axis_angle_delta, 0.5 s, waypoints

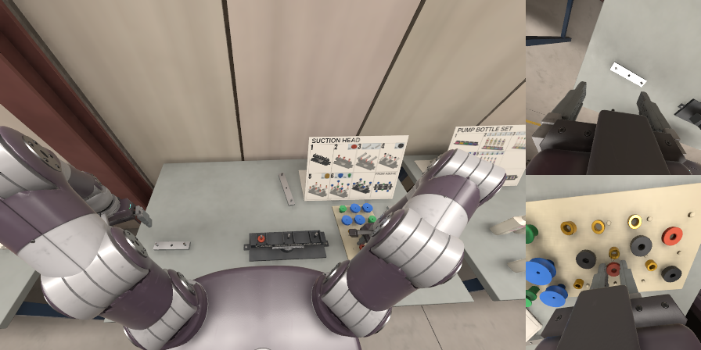R 248 -411 21, 0 0 -100, -100 -9 0, 24. L 297 412 190, 0 -1 -100, 29 -96 1, 94. Base. Camera 17 -4 785, 63 -3 -78, -5 -100 0

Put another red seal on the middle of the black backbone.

right position: 0.1 0.2 1.3; rotation: 0.72 0.60 0.36 0.1; gripper: 1.4
left position: 0.0 0.0 0.0
base: 0.0 0.0 0.0
